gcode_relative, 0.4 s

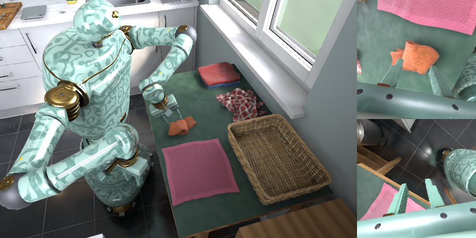R 413 -356 134, 1 0 -100, -99 16 -1, 36. L 433 -17 86, 32 20 -92, -78 -50 -38, 54. Base. Camera 689 -684 840, -23 65 -72, 95 31 -2

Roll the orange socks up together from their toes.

T2 G91 G1 X-4.4 Y-3.6 Z0.9 A1.5 B-2.5 C-0.5 S53.7
